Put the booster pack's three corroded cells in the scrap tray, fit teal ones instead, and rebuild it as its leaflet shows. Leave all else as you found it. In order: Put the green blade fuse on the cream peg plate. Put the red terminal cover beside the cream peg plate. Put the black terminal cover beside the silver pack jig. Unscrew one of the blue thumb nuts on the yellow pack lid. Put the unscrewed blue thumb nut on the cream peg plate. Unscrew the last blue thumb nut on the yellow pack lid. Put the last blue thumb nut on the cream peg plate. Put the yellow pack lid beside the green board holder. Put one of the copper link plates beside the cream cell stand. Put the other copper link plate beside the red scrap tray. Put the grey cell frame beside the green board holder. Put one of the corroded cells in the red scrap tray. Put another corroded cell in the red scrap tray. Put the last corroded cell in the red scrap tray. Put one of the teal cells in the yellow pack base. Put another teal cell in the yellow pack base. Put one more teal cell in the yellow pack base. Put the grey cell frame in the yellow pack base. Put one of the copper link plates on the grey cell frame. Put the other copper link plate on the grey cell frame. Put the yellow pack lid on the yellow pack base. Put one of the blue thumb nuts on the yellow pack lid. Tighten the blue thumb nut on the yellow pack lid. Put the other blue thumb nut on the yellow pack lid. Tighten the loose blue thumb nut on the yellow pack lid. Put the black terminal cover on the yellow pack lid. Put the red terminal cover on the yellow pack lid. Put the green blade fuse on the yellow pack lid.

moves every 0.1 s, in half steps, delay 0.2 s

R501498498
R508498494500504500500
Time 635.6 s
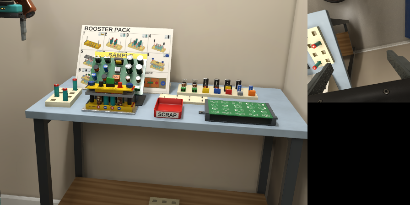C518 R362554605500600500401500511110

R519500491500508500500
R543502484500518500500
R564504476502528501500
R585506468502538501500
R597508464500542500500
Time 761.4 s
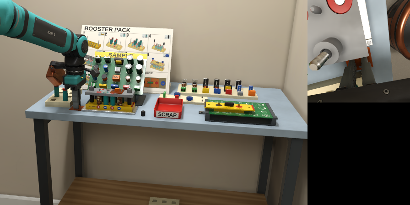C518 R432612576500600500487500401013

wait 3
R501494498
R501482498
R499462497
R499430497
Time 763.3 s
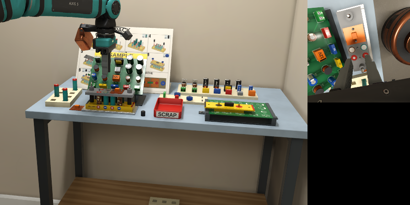C518 R466577574499600501488500401025

R507574498
R501558498
R499544497
R499526497
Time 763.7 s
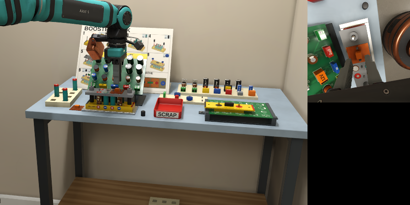C518 R471589573500600500488500401025

R498512499
hold
hold
R499498497500500500474
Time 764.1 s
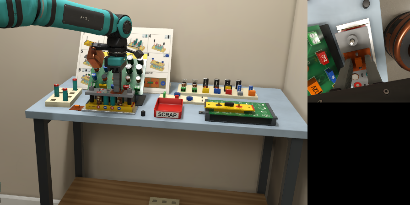C518 R471594573500600500488500401025

hold
hold
hold
hold
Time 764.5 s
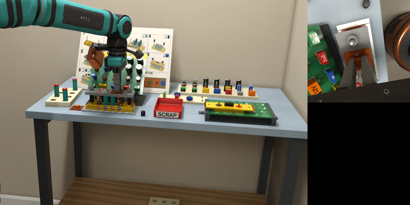C518 R471594573500600500488500401011

hold
R496482499
R498464499
R501434498
R512416495
R546432487
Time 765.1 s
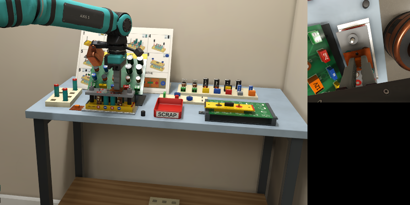C518 R471589573500600500488500401011

R584466480
R612506477
R623524476
R624534474
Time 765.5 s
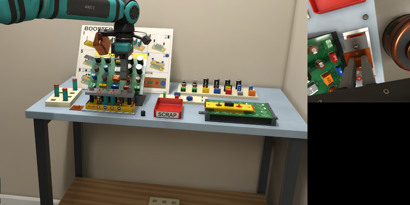C518 R483581571499600500488500401011

R622534473
R622534473
R622534473
R624534474
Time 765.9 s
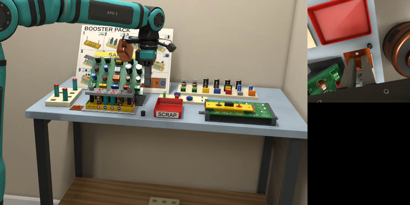C518 R504587567499600500488500401011

R622536473
R622536473
R615540475
R595552479
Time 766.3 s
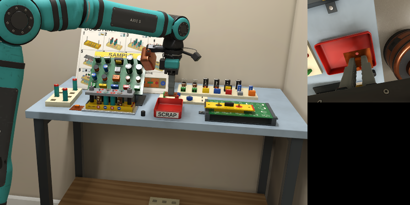C518 R525594563499600500488500401011

R566564485
R532562491
R511550497
R501530498
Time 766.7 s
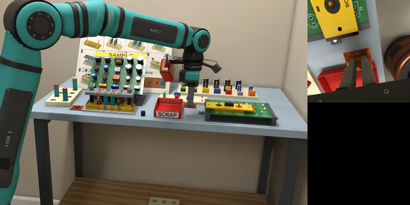C518 R539604560500600500488500401011

R498512499
hold
hold
hold
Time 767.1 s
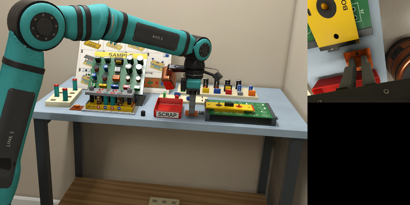C518 R539608560500600500488500401011

hold
R496496499
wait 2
R496504499
R496512499500502500500
R496518499
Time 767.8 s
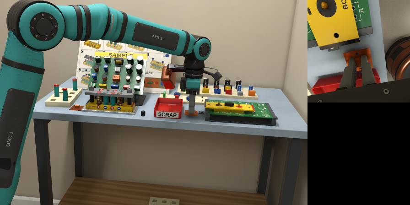C518 R539608560500600500488500401011

R496518499
hold
hold
hold
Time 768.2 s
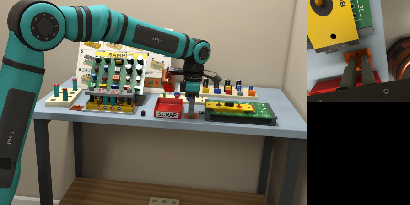C518 R539612560500600500487500401011

hold
R499498497500500500514
hold
hold
R498496499
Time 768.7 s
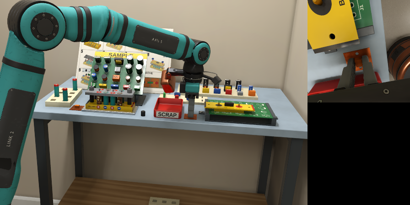C518 R539612560500600500487500401025

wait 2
R499488497
R499474497
R485450500
R465428506
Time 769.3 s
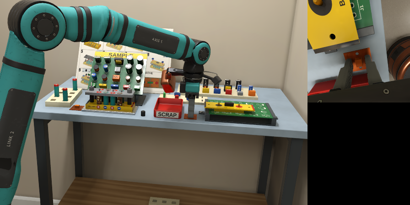C518 R539611560500600500487500401025

R431422512
R402430517
R381444519
R371452522
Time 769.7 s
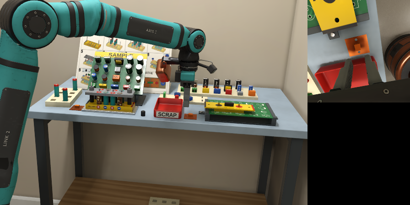C518 R530599562500600500487500401025

R369456524
R369456524
R367456523500500500540
R367454523502500501540
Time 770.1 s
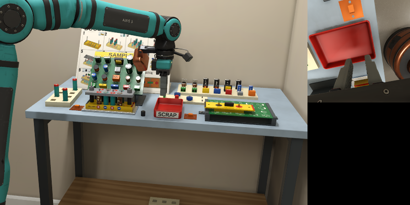C518 R508592566500600500487500401025

R367454523502500501533
R369454524
R369458522
R371462524
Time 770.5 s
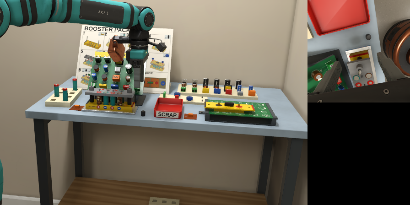C518 R485584570501600500487500401073

R389488520
R422530513
R458564506
R482576503
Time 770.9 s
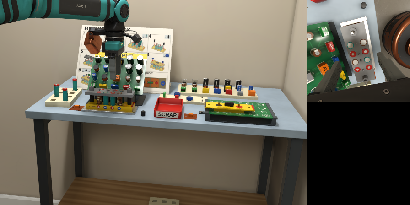C518 R466582574501600500487500401073

R494566500
R498552499
R499534497
R499518497
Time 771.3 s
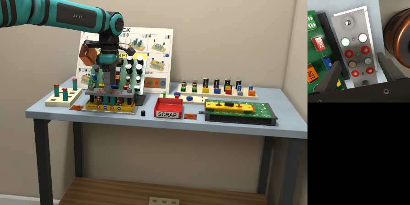C518 R464594574500600500487500401073

hold
hold
hold
R498496499500500500460
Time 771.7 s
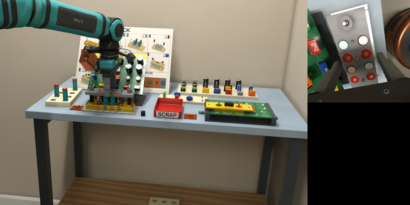C518 R464597574500600500487500401073

R498496499500500500460
R498496499500500500460
R499498497500500500490
R499498497500500500490
R499498497500500500490
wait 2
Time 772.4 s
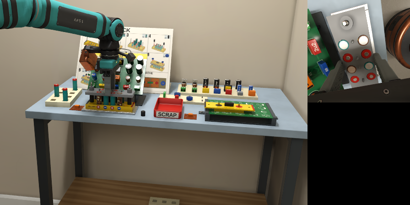C518 R464596574500600500487500401059

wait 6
R499484497
R499464497
R499428497
R503400499
R521388500
R546398502
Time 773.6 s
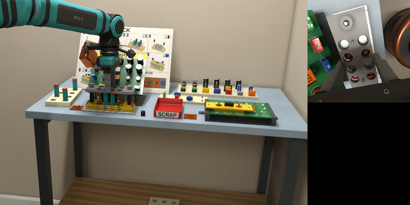C518 R464590574500600500487500401059

R582440505
R611482508
R631514510
R637522512
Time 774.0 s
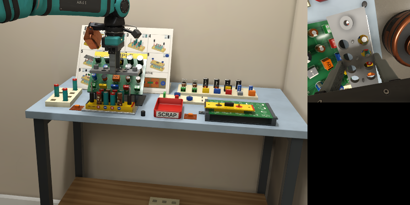C518 R473574575500600500487500401059

R636522509
R636522509
R634522509
R635522511
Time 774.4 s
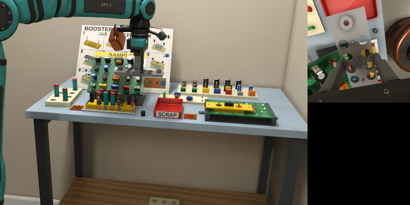C518 R499579577499600500487500401059

R633522510
R633522510
R634522509
R636522509
